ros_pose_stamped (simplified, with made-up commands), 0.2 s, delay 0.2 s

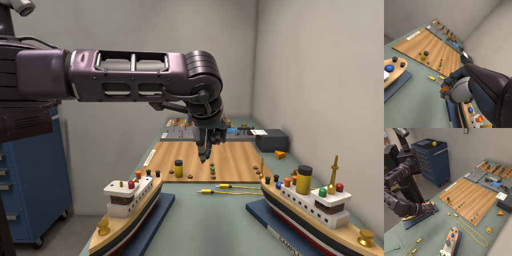R 209 -587 173, 4 6 -100, 94 34 6, 3, tips 11 30 105, 21 47 106, 6 45 105, -9 35 50, -18 34 45. Base. Camera -175 -846 357, 77 58 -26, 60 -80 -1
pose: {position: {x: 0.2086, y: -0.5874, z: 0.1725}, orientation: {x: 0.574, y: 0.818, z: 0.036, w: 0.001}}
gripper: {position: 0.0030}
thumb: {thumb_x: 0.0115, thumb_y: 0.0303, thumb_z: 0.1045}
index: {index_x: 0.0206, index_y: 0.0471, index_z: 0.1059}
middle: {middle_x: 0.0056, middle_y: 0.0449, middle_z: 0.1047}
ring: {ring_x: -0.0087, ring_y: 0.0351, ring_z: 0.0499}
little: {little_x: -0.0178, little_y: 0.0339, little_z: 0.0452}
base: {forward: 0.0000, left: 0.0000, turn_left: 0.000}

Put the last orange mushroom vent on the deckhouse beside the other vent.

pose: {position: {x: 0.2081, y: -0.5853, z: 0.1740}, orientation: {x: 0.574, y: 0.818, z: 0.035, w: 0.001}}
gripper: {position: 0.0000}
thumb: {thumb_x: 0.0134, thumb_y: 0.0365, thumb_z: 0.1028}
index: {index_x: 0.0191, index_y: 0.0412, index_z: 0.1039}
middle: {middle_x: 0.0057, middle_y: 0.0445, middle_z: 0.1046}
ring: {ring_x: -0.0088, ring_y: 0.0353, ring_z: 0.0498}
little: {little_x: -0.0173, little_y: 0.0338, little_z: 0.0453}
base: {forward: -0.0384, left: 0.0588, turn_left: -0.002}
